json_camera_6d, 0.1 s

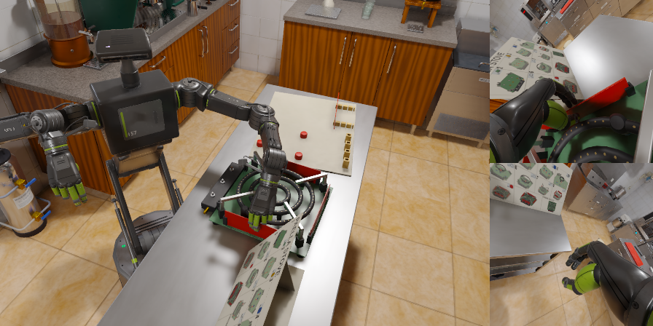R -473 93 1066, -3 76 65, 48 58 -66, 24, tips 15 28 125, 23 66 125, 6 66 125, -10 40 66, -22 39 59. L 42 199 1236, -1 81 58, 35 -54 76, 17, tips 15 -31 124, 23 -63 126, 6 -63 126, -10 -41 60, -22 -40 54. Base. Camera 1948, 3 -76 -65
{"right": {"position": [-0.473, 0.093, 1.066], "rotation": [0.878, -0.293, 0.378, 0.477, 0.584, -0.656], "gripper": 0.024, "thumb": [0.015, 0.028, 0.125], "index": [0.023, 0.066, 0.125], "middle": [0.006, 0.066, 0.125], "ring": [-0.010, 0.040, 0.066], "little": [-0.022, 0.039, 0.059]}, "left": {"position": [0.042, 0.199, 1.236], "rotation": [-0.936, -0.210, 0.281, 0.351, -0.544, 0.762], "gripper": 0.017, "thumb": [0.015, -0.031, 0.124], "index": [0.023, -0.063, 0.126], "middle": [0.006, -0.063, 0.126], "ring": [-0.010, -0.041, 0.060], "little": [-0.022, -0.040, 0.054]}, "base": [0.000, 0.000, 0.000]}

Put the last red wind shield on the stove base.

{"right": {"position": [-0.473, 0.094, 1.066], "rotation": [0.878, -0.292, 0.378, 0.477, 0.584, -0.656], "gripper": 0.024, "thumb": [0.014, 0.027, 0.125], "index": [0.023, 0.066, 0.125], "middle": [0.006, 0.066, 0.125], "ring": [-0.010, 0.040, 0.066], "little": [-0.021, 0.039, 0.059]}, "left": {"position": [0.042, 0.188, 1.226], "rotation": [-0.936, -0.210, 0.281, 0.351, -0.544, 0.762], "gripper": 0.018, "thumb": [0.015, -0.030, 0.124], "index": [0.023, -0.064, 0.126], "middle": [0.006, -0.063, 0.126], "ring": [-0.010, -0.041, 0.064], "little": [-0.022, -0.040, 0.056]}, "base": [0.000, 0.000, 0.000]}
